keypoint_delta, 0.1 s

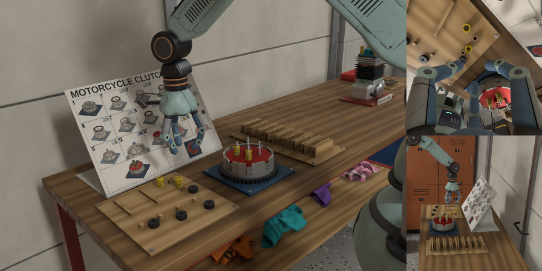R -76 371 883, 2 100 1, 63 -1 78, 43, tips 0 -30 146, 26 15 147, -26 15 146. Base. Camera 1334, -2 37 93, 100 6 0

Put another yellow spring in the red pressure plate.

R459525495488499502509501494t500500500i500500500m500500500
